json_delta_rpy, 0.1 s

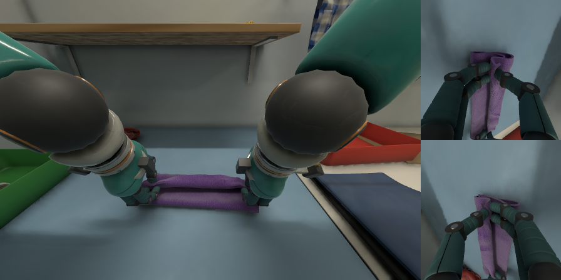R 428 -90 39, 46 -1 -89, -89 3 -46, 0, tips 0 -11 147, 12 6 147, -12 6 147. L 431 136 41, 46 0 -89, 89 0 46, 3, tips 0 13 145, 12 -9 146, -12 -6 147. Base. Head 0 29. Camera 199 0 288, 88 0 -48, 0 -100 0

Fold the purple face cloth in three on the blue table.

{"right": {"position": {"x": -0.4, "y": -0.2, "z": 0.9}, "rotation": {"roll": 0.1, "pitch": 0.9, "yaw": 0.0}, "grip": 0.33, "thumb": {"thumb_x": 0.0, "thumb_y": -13.1, "thumb_z": -0.1}, "index": {"index_x": 0.0, "index_y": 14.2, "index_z": -0.1}, "middle": {"middle_x": 0.0, "middle_y": 12.2, "middle_z": 0.0}}, "left": {"position": {"x": 0.2, "y": -0.2, "z": 0.7}, "rotation": {"roll": -0.1, "pitch": 1.0, "yaw": 0.0}, "grip": 0.35, "thumb": {"thumb_x": 0.0, "thumb_y": 12.1, "thumb_z": 0.0}, "index": {"index_x": 0.0, "index_y": -12.3, "index_z": 0.0}, "middle": {"middle_x": 0.0, "middle_y": -12.3, "middle_z": -0.9}}}
